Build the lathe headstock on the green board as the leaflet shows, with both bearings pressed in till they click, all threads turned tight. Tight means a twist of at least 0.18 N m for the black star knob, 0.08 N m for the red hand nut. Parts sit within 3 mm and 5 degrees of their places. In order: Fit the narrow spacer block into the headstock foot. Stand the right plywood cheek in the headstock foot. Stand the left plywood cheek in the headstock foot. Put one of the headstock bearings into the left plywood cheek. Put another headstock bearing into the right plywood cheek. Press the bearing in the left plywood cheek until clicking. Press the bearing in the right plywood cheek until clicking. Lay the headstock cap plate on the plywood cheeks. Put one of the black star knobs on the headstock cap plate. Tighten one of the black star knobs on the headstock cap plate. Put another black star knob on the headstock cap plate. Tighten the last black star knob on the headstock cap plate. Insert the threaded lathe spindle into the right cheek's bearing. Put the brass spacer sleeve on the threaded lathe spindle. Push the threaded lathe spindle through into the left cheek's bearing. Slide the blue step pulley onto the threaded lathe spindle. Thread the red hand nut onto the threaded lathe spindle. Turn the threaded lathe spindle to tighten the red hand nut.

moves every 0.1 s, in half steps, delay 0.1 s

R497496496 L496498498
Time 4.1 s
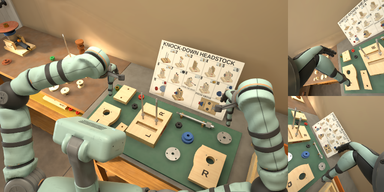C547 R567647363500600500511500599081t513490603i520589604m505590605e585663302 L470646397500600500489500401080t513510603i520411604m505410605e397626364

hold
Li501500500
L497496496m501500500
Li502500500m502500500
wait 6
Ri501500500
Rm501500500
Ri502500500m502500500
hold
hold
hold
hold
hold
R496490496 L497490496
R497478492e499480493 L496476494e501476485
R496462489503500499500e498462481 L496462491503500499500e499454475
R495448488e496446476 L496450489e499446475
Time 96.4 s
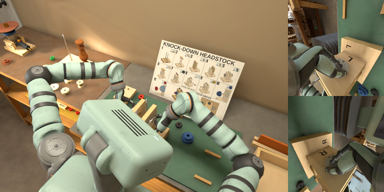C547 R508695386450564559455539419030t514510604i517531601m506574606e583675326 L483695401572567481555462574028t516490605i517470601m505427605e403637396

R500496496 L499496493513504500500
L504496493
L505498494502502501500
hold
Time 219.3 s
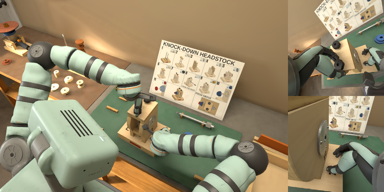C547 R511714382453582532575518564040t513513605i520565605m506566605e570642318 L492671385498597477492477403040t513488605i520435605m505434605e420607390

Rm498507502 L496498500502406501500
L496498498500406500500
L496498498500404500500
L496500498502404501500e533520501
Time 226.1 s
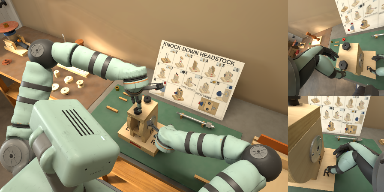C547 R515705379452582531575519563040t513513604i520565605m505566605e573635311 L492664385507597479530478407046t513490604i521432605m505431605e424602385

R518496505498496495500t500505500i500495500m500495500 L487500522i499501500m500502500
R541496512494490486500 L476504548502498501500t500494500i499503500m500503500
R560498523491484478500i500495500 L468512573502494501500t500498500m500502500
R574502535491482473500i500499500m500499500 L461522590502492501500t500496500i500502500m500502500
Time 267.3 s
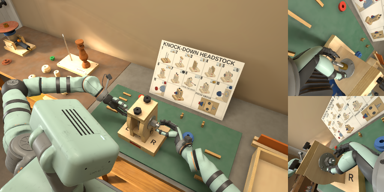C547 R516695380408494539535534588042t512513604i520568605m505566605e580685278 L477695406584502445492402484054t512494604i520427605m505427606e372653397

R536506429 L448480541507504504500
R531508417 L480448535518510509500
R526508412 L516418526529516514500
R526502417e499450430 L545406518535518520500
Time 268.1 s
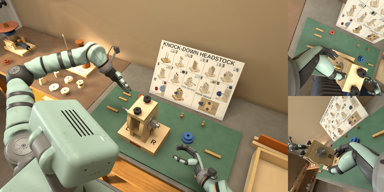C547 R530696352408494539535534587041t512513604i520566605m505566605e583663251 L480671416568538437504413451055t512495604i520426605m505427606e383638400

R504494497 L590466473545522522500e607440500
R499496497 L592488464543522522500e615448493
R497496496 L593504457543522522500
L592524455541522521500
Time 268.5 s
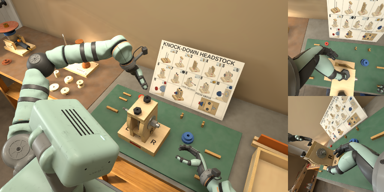C547 R533695351408493539534534588041t512513604i520566605m505566605e583659250 L502665410544572447506438422055t512495604i520426605m505427606e407626401

L588538455538520519500
L582552454534518517500
L576562455532518516500
L569568456530516515500
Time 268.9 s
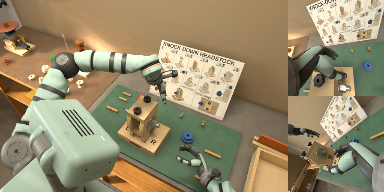C547 R533695350408493539534534588041t512513604i520566605m505566605e583659250 L519673403526589462502460408055t512495604i520426605m505427606e432621395

L566576457529516513500
L564582458528516512500
L560590456525514513500
L556594459523514512500
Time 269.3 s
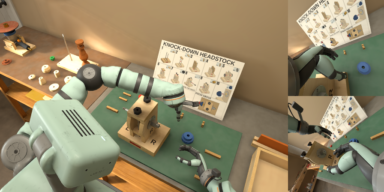C547 R533695350408493539534534588041t512513604i520566605m505566605e583659250 L536692394510598484492484402055t512495604i520426605m505427606e454627385

L550592463521514511500
L539578468518510509500
L527558478513508505500
L511532488506504501500
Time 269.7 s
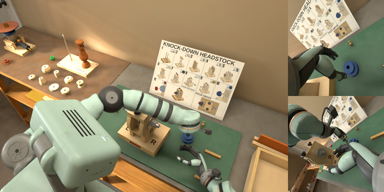C547 R533695350408493539534534588041t512513604i520566605m505566605e583659250 L547710387500600498485499401055t512495604i520426605m505427606e471639371

L499512493
L496502498
hold
hold
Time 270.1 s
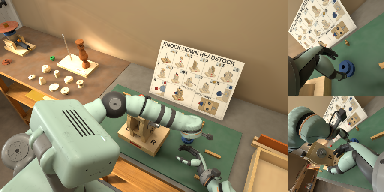C547 R532695351408493539534534588041t512513604i520566605m505566605e583659250 L548713386500600500484500401055t512495604i520426605m505427606e473643368

hold
hold
L494506499
L491516500e498524508
L493522501e500536509
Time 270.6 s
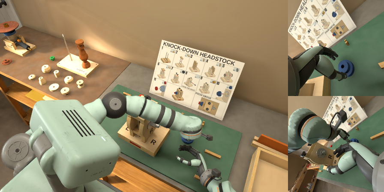C547 R533695350408493539534534588041t512513604i520566605m505566605e583659250 L548715386500600500484500401055t512495604i520426605m505427606e473644368

L495524502e499536506
L496520500500500500500e502530501
L496512500e503522499
Le500512500
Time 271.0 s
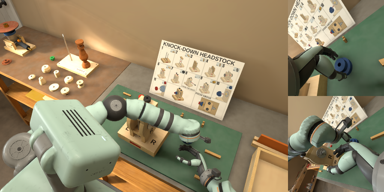C547 R533695351408493539534534588041t512513604i520566605m505566605e583659250 L547720387500600500484500401055t512495604i520426605m505427606e473650370

L496498498
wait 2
Lt500496500i500503500m500503500
Lt500494500i500505500m500505500
Lt500494500
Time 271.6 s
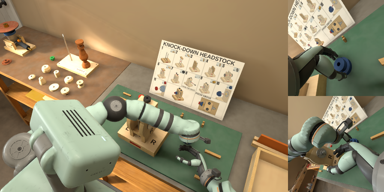C547 R533695351408493539534534588041t512513604i520566605m505566605e583659250 L547721387500600500484500401053t512493604i520428605m505428606e472651371

Lt500495500i500505500m500505500
Lt500496500i500505500m500505500
Lt500496500i500505500m500505500
Lt500496500i500505500m500506500
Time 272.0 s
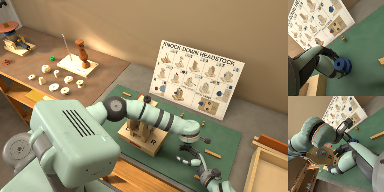C547 R533695351408493539534534588041t512513604i520566605m505566605e583659250 L547720386500600500484500401040t513487604i520434605m505434606e472651371

Lt500496500i500505500m500506500
Lt500501500i500505500m500506500
Lt501500500i500501500m500501500
Lt501493499i500503499m500503498
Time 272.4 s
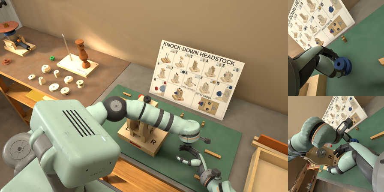C547 R533695351408493539534534588041t512513604i520566605m505566605e583659250 L547720387500600500484500401035t512487604i520439606m505440606e472651371

Lt501485498i499504499m500504498
Lt501482496i499507498m500507497
Lt501484497
Lt501484497i499509499m500509498
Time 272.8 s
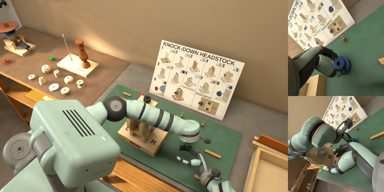C547 R533695351408493539534534588041t512513604i520566605m505566605e583659250 L547721387500600500484500401030t513482604i520439605m505440605e472651371

Lt501486497i499509499
hold
Li499509498
hold
hold
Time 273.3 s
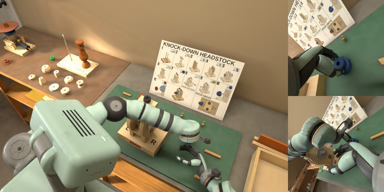C547 R533695351408493539534534588041t512513604i520566605m505566605e583659250 L547721387500600500484500401029t513482604i520439605m505441605e472651371

L496494500
hold
hold
hold
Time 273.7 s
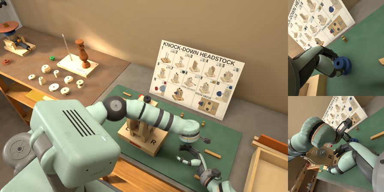C547 R533695351408493539534534588041t512513604i520566605m505566605e583659250 L547720387500600500484500401029t513482604i520440605m505441605e472651371

L496488498
L496476498
L496458500
R495496502 L493440501498500499500
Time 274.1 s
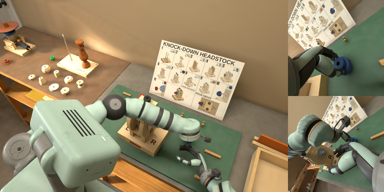C547 R533695351408493539534534588041t512513604i520566605m505566605e583659250 L547717386500600500484500401029t513482604i520440605m505441605e472649371

R487496516 L489422504491498491500
R479498537 L482410509482494482500
R469498561 L474406516475492478500
R461496577 L470404520472490475500
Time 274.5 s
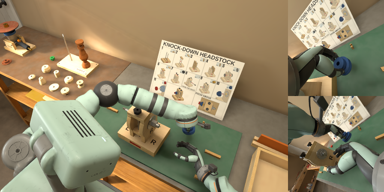C547 R530695356408493538534534588041t512513604i520566605m505566605e584663254 L545700388509599491486492401029t513482604i520440605m505441605e466639377

R459496582 L462406526472490475500e427476560
R459496578 L457406528472492475500e422482557
R466496563 L451410531471492474500
R475496546 L446412536471490474500
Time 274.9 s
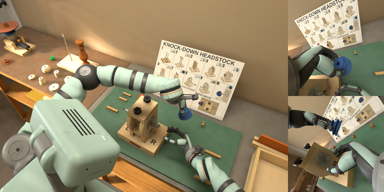C547 R521695374408493538534534588041t512513604i520566605m505566605e584675270 L538680393529592473489475404029t513482604i520440605m505441605e450631390

R487496522 L440418539472490475500
L435424541472492475500
L431432544472492475500
L428440545474492476500
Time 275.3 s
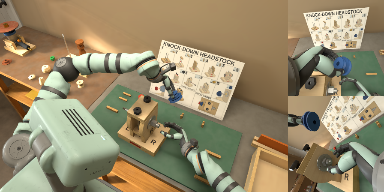C547 R519695378408493538534534588041t512513604i520566605m505566605e582679276 L525663401549576458489457410029t513482604i520440605m505441605e430630399

L423448546474492476500
L420456547474492476500
L414470546473492478500
L409482544473492478500t500485497i499508498
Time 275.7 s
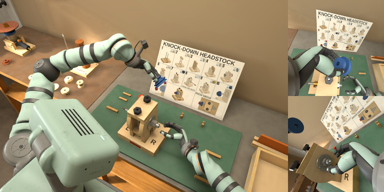C547 R519695378408493539534534588041t512513604i520566605m505566605e582679276 L512653409562560449486445418029t513482604i520440605m505441605e409634403

L406498540474492476500
R496498498 L405516537476494477500
L407536529477494479500
L412554519477494479500
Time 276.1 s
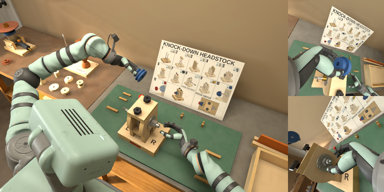C547 R519695378408493539534534588041t512513604i520566605m505566605e582679276 L492652418574537444479433428029t511482604i520440605m505441606e387643402

L422570508480494481500
L433582500483494485500
L445588490486496488500
L454592484488498489500
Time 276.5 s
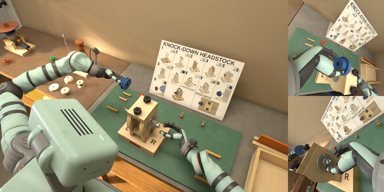C547 R519695378408494539534534588041t512513604i520566605m505566605e582679276 L473669420581516444472426438029t511482604i520440605m505441606e368654394

L462594477489498490500t503485497m500508497
L468590475492498494500
L476572477494498495500
L485554481
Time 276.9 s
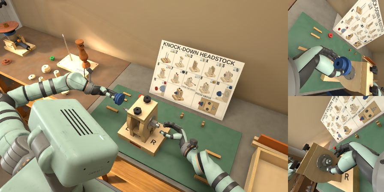C547 R519695378408494539534534588041t512513604i520566605m505566605e582679276 L466687416583507445468424443029t512482604i520440605m505441605e359663387

L492528489498500499500
hold
hold
hold
R499496497
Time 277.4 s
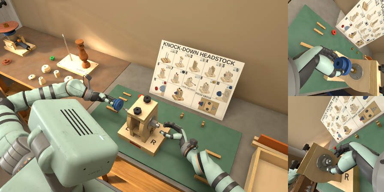C547 R519695378408493539534534588041t512513604i520566605m505566605e582679276 L464695414583504445467424444029t512482604i520440605m505441605e357667385

hold
R502496496 L502496496
hold
L502496496
hold
